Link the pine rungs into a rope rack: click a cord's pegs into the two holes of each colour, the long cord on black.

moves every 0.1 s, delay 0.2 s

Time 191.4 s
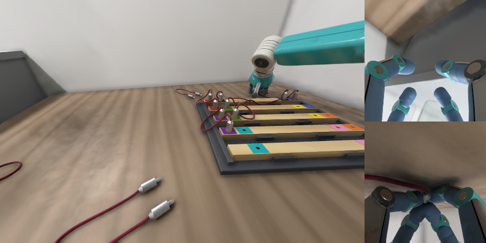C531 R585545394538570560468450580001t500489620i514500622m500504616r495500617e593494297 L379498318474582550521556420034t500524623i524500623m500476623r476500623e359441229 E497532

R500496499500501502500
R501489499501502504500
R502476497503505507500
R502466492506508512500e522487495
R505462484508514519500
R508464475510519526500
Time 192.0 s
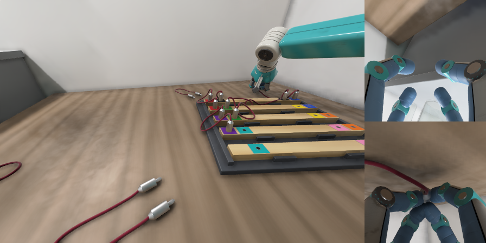C531 R585539393536572560477445580001t500489620i514500622m500504616r495500617e596492297 L379498318474583550521556420034t500524623i524500623m500476623r476500623e359441229 E497532

R511467466511524533500
R513470459511527538500
R514474454510529540500e545505461
R515478451509531542500e543506456
R515485449506531543500e538507453
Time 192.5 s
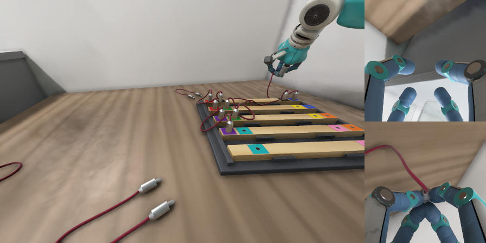C531 R590521374516576563552439560001t500489620i514500622m500504616r495500617e622491281 L379498318474583550521555420034t500524623i524500623m500476623r476500623e359440229 E497532

R516491447504530543500e535509447
R516496447502529541500
R516499448500529541500
R514504452498527539500
R512509459497524536500
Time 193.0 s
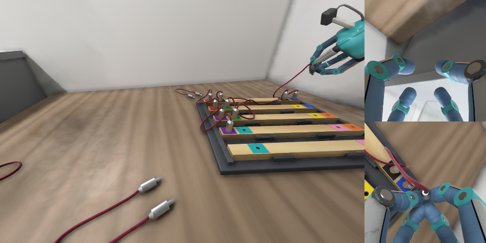C531 R597516348495574567598493516001t500489620i514500622m500504616r495500617e638494258 L379498318474583550521555420034t500524623i524500623m500476623r476500623e359440229 E497532

R510517470496521531500
R507523481496517524500
R503521491497511516500
R501515497499506509500
R500508500499503504500
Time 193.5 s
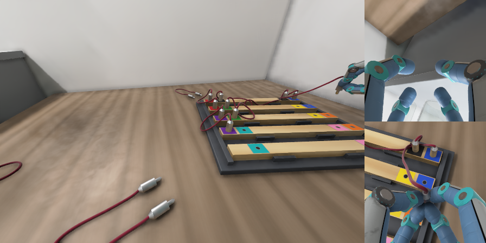C531 R602525332478570568585548477001t500489620i514500622m500504616r495500617e642505232 L379498318474582550521556420034t500524623i524500623m500476623r476500623e359440229 E497532

R500503500
hold
R500499499
hold
hold
hold
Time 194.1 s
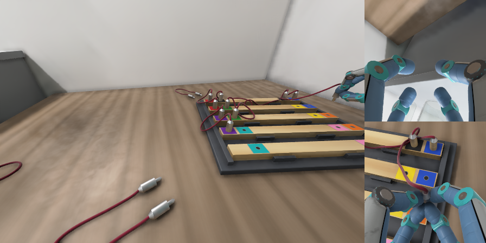C531 R602528331477570568581552474001t500489620i514500622m500504616r495500617e640509230 L379498318474582550521556420034t500524623i524500623m500476623r476500623e359440229 E497532

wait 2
R496503511501499502500
R493507522502499503500
R493511523501500503500
R494512518501500502500
R497510510
R499509503
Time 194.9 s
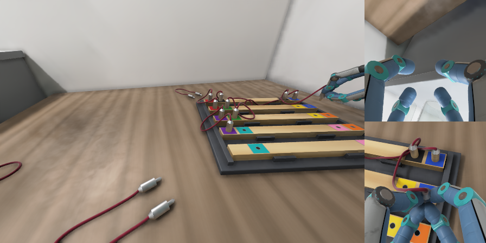C531 R599532339474568568579556475001t500489620i514500622m500504616r495500617e636514237 L379498318474582550521556420034t500524623i524500623m500476623r476500623e359440229 E497532

R500508499
R500507499
R500505499
R500504499
hold
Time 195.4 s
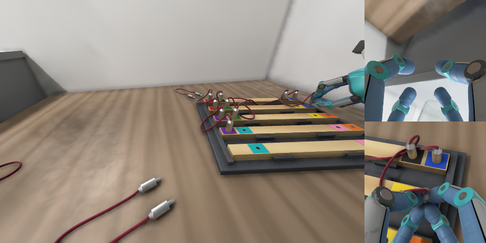C531 R599537341474567569579556475001t500489620i514500622m500504616r495500617e635516237 L379498318474582550521556420034t500524623i524500623m500476623r476500623e359440229 E497532

hold
hold
R500506499
R500509499
R500511499
R500512499
